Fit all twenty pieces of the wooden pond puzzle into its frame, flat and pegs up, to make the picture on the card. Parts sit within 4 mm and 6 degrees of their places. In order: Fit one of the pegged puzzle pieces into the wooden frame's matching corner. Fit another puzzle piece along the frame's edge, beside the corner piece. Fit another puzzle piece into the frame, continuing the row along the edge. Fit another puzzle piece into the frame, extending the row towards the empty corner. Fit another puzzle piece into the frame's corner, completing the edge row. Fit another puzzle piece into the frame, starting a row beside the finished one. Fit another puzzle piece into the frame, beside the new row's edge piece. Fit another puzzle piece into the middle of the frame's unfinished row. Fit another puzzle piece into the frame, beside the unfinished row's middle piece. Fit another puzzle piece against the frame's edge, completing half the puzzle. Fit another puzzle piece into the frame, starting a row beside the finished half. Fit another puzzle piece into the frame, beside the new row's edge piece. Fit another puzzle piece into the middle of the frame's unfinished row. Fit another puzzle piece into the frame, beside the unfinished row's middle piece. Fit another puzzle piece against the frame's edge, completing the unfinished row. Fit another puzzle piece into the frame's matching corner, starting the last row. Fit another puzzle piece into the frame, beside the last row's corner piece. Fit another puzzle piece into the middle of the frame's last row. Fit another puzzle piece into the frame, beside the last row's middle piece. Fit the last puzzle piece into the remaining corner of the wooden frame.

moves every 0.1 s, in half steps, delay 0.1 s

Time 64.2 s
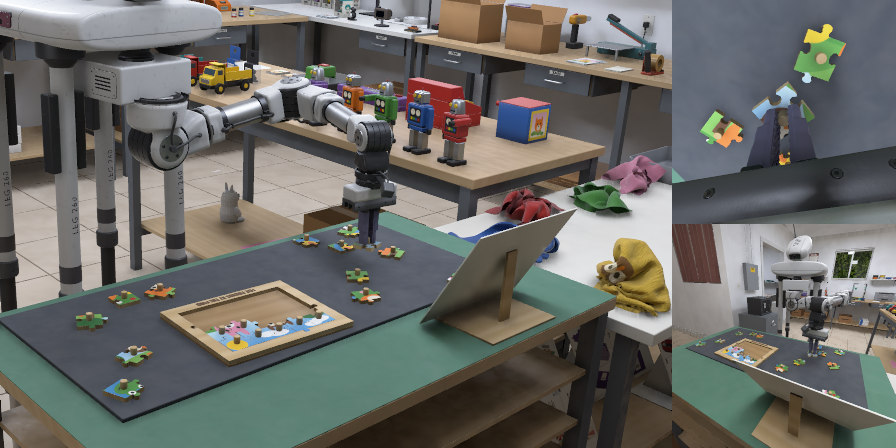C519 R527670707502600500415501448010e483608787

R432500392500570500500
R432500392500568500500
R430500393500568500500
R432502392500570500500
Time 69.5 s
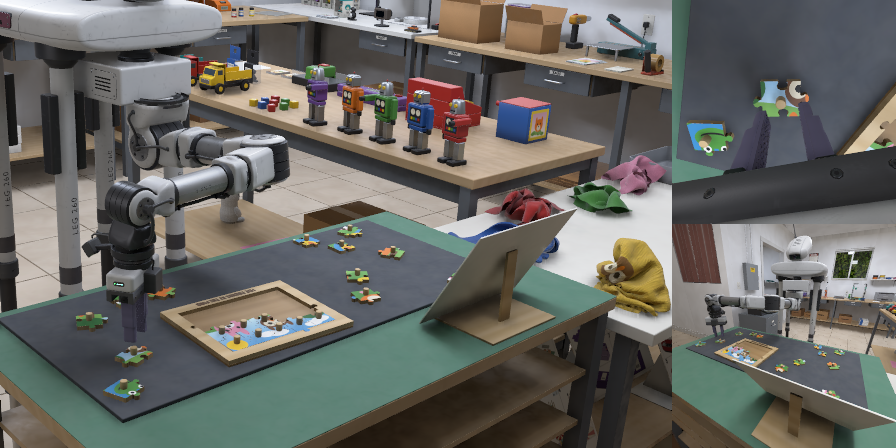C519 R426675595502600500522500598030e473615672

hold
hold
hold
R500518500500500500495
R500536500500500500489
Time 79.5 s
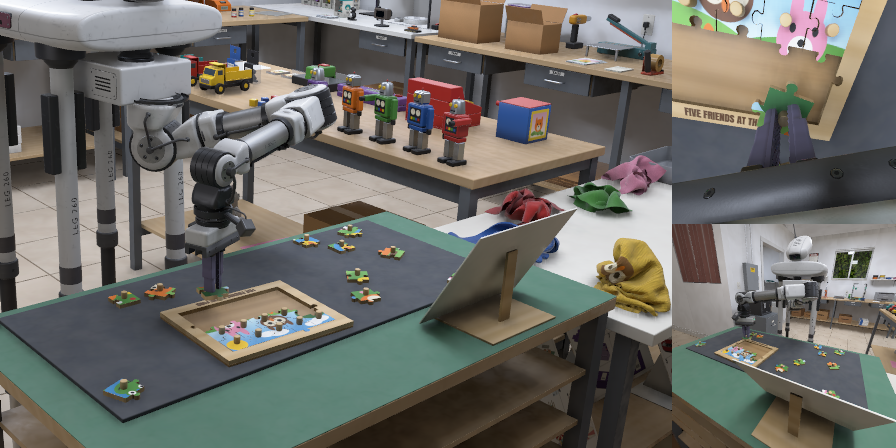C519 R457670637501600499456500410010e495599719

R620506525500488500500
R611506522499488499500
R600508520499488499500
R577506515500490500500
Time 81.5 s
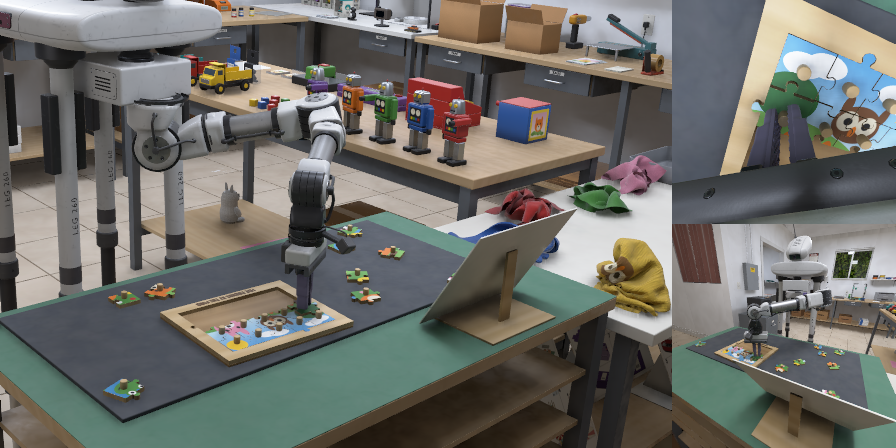C519 R497680646501600500472500404010e499607735

hold
hold
R500506500
R500510500500500500511
R500508500
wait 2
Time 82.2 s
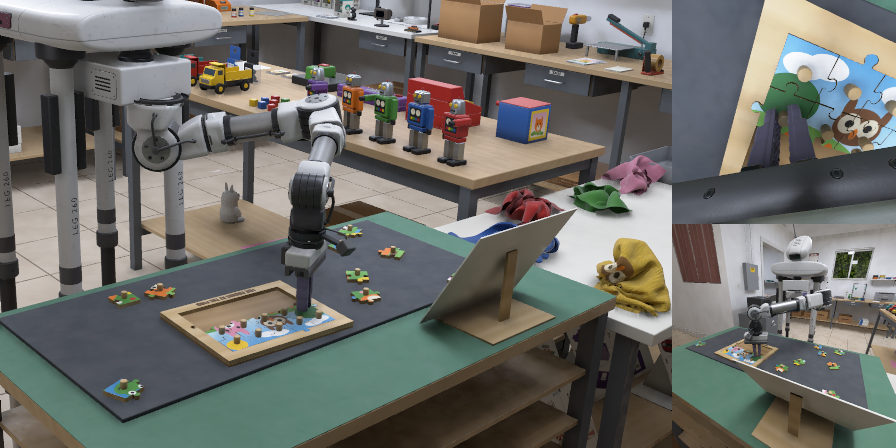C519 R497681646501600500472500404014e499607735

R500498500500500500509
R500480500
R503464500499498499500
R516460509499490499500
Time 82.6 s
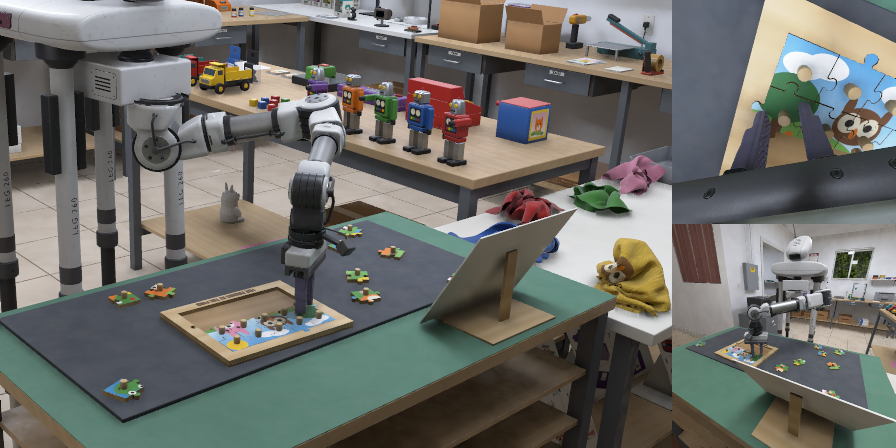C519 R497680646501600500472500404030e499607735

R532468522499480501500
R555480535500468503500
R574488544501460501500
R589492554500458500500
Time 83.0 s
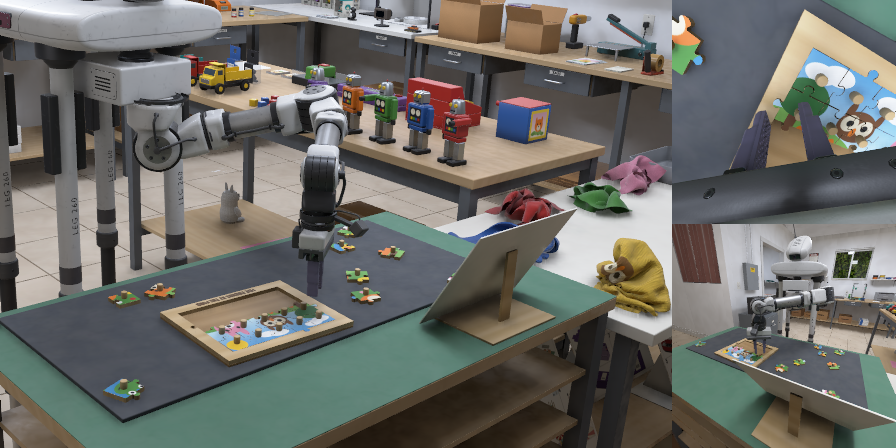C519 R505673651501600499489499401030e498603742

R599494561500458500500e497506547
R604494565500456500500
R604496565500456500500
R602498563500458500500
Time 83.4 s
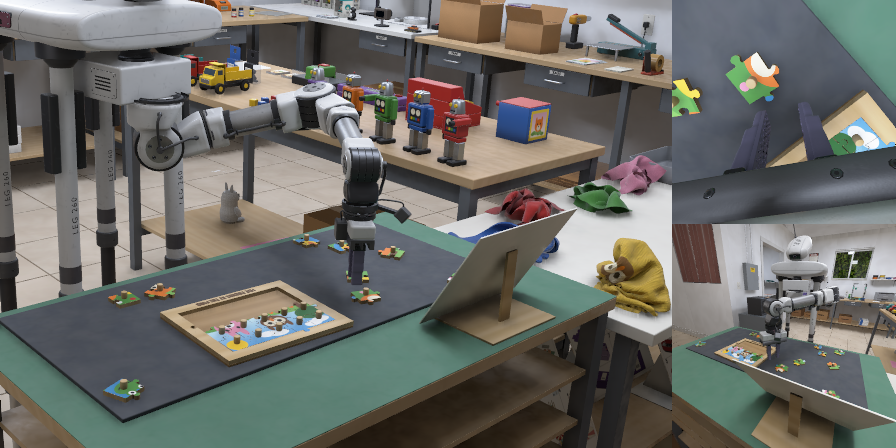C519 R527671664501600499521499402030e497604751

R602500563500458500500
R604502562500458500500
R605504563500458500500
R604506565500458500500
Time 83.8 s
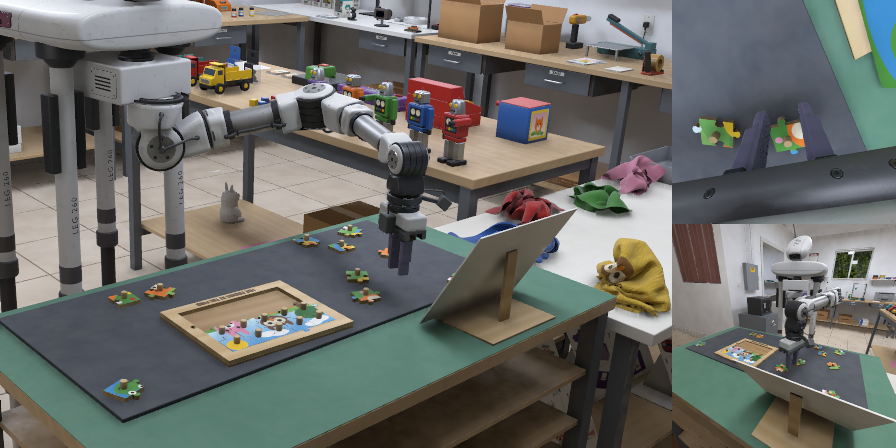C519 R546671676500600499547499412030e497605753

R602508563500458497500
R595508557500458497500
R585508550500458500500
R566508540500462500500
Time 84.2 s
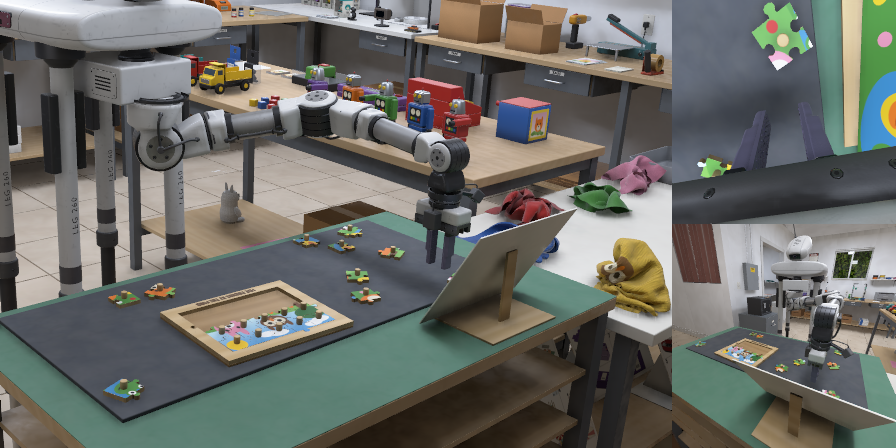C519 R567672690501600499572499431030e498610750

R548508528501468499500
R529514516501478499500
R516520507501488499500
R507516501
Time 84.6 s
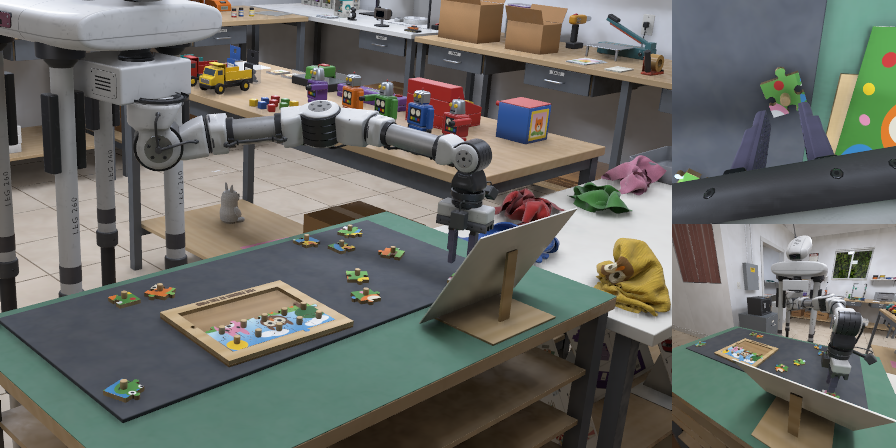C519 R578674697501600499586499450030e500613744

R503506500500498500500
hold
hold
R499518501500500500495
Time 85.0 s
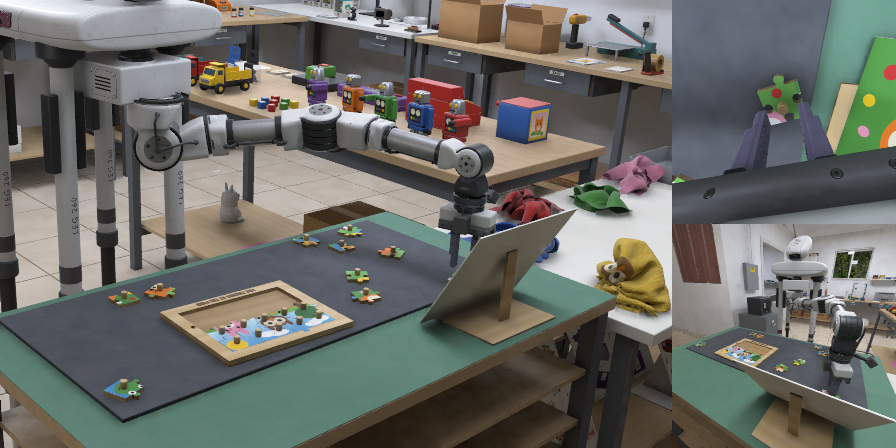C519 R579676698501600499588499452030e500615743

R499534501500500500489
R499532501
R500516500499500499478
hold
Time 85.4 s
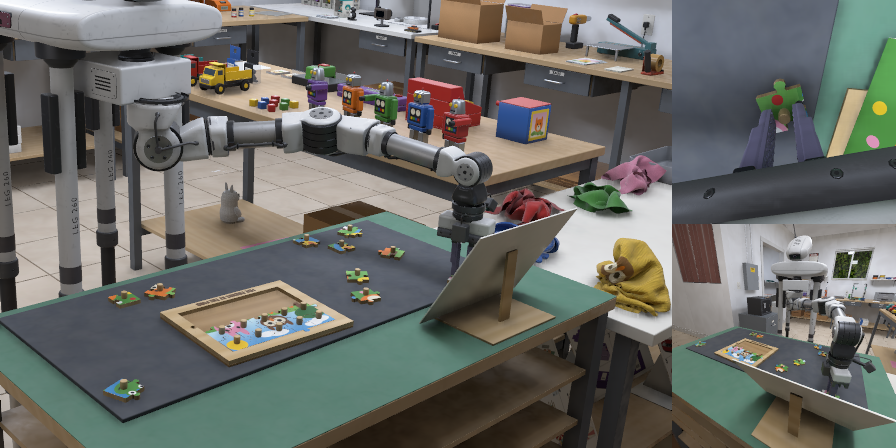C519 R579681698501600499588499452019e500617743

R500502500500500500500
hold
R501498499
R500482500
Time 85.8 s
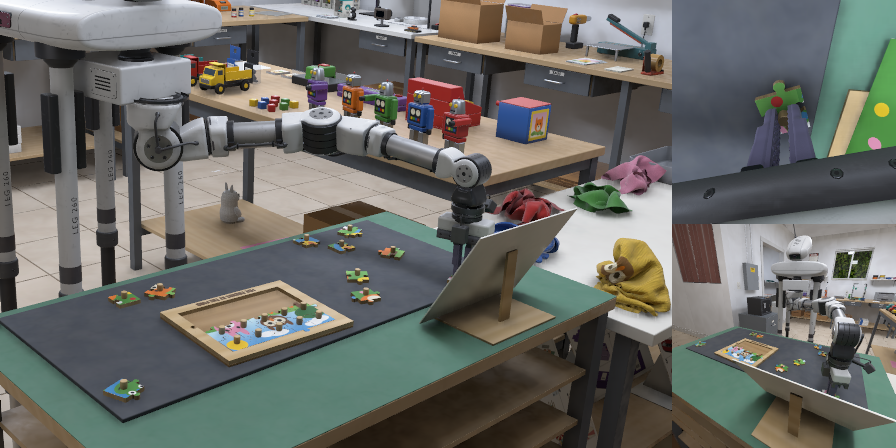C519 R579682698501600499588498452010e500617744

R497462497500504500500
R483452492500520500500
R465454481501542499500
R441470466501562499500
